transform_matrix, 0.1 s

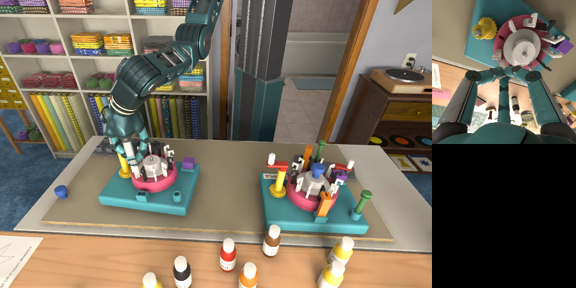R 527 305 153, -2 1 -100, -76 65 2, 2, tips 0 -10 152, 8 5 152, -8 4 152. Base. Camera 570 830 559, -39 -70 -59, -87 49 0
matrix: -0.651 -0.759 -0.019 0.527 -0.759 0.650 0.008 0.305 0.006 0.020 -1.000 0.153; gripper: 0.002; thumb: 0.000 -0.010 0.152; index: 0.008 0.005 0.152; middle: -0.008 0.004 0.152
base: 0.000 0.000 0.000

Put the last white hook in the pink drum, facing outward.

matrix: -0.651 -0.759 -0.018 0.527 -0.759 0.651 0.009 0.305 0.005 0.019 -1.000 0.150; gripper: 0.000; thumb: 0.000 -0.004 0.150; index: 0.002 0.000 0.149; middle: -0.001 -0.001 0.148
